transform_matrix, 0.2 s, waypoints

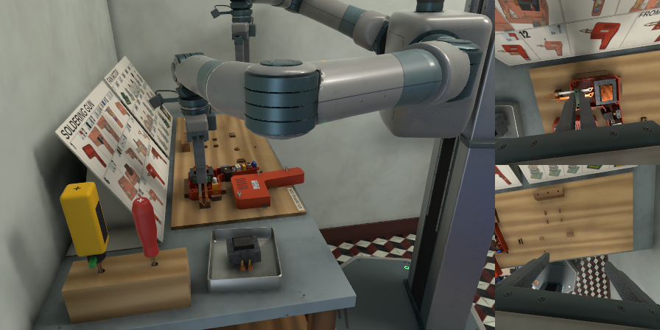R 556 -205 220, 0 0 -100, 0 -100 0, 128. L 599 258 66, 0 -1 -100, 29 -96 0, 9. Base. Camera 367 1041 475, 13 -89 -43, -99 -13 -3
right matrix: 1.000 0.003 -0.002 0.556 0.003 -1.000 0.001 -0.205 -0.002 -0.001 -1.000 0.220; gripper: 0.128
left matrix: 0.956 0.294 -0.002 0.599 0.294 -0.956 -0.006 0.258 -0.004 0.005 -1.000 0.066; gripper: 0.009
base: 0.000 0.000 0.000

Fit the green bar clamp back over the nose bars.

right matrix: 1.000 0.003 -0.003 0.556 0.003 -1.000 0.001 -0.205 -0.003 -0.001 -1.000 0.220
left matrix: 0.956 0.294 -0.004 0.600 0.294 -0.956 -0.005 0.257 -0.005 0.004 -1.000 0.061; gripper: 0.000
base: 0.001 0.000 0.000
